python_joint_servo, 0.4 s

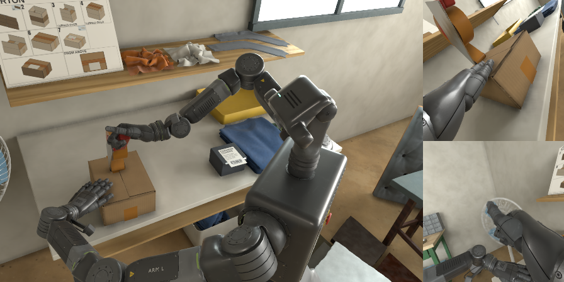R joints 115 26 -125 105 132 26 30, 508 94 1132, 2 90 -43, 88 19 44, 0, tips 66 94 79, 22 44 73, 5 42 70, -12 44 73, -30 52 82. L joints 58 26 -57 49 121 -62 -85, 588 108 848, 9 -43 -90, -17 88 -44, 31, tips 55 -104 74, 27 -145 95, 4 -155 101, -18 -145 97, -40 -123 85. Torso joints 309. Base. Camera -80 680 1805, 34 -72 -60, -86 -49 10
right.servo_j([2.002, 0.452, -2.190, 1.826, 2.301, 0.455, 0.518])
right.gripper.move(0.000)
right.move_thumb(0.066, 0.094, 0.079)
right.move_index(0.022, 0.044, 0.073)
right.move_middle(0.005, 0.042, 0.070)
right.move_ring(-0.012, 0.044, 0.073)
right.move_little(-0.030, 0.052, 0.082)
left.servo_j([1.015, 0.458, -0.993, 0.851, 2.106, -1.085, -1.479])
left.gripper.move(0.031)
left.move_thumb(0.055, -0.104, 0.074)
left.move_index(0.027, -0.145, 0.095)
left.move_middle(0.004, -0.155, 0.101)
left.move_ring(-0.018, -0.145, 0.097)
left.move_little(-0.040, -0.123, 0.085)
torso.move(0.309)
base.move(0.000, 0.000, 0.000)

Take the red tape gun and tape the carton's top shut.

right.servo_j([2.053, 0.382, -2.250, 1.915, 2.434, 0.579, 0.430])
right.move_thumb(0.064, 0.096, 0.079)
right.move_index(0.022, 0.044, 0.070)
right.move_middle(0.005, 0.042, 0.067)
right.move_ring(-0.012, 0.044, 0.070)
right.move_little(-0.029, 0.051, 0.080)
left.servo_j([1.017, 0.451, -1.001, 0.840, 2.098, -1.087, -1.475])
left.gripper.move(0.029)
left.move_thumb(0.055, -0.104, 0.075)
left.move_index(0.027, -0.145, 0.096)
left.move_middle(0.004, -0.152, 0.104)
left.move_ring(-0.019, -0.145, 0.094)
left.move_little(-0.040, -0.123, 0.086)
torso.move(0.310)
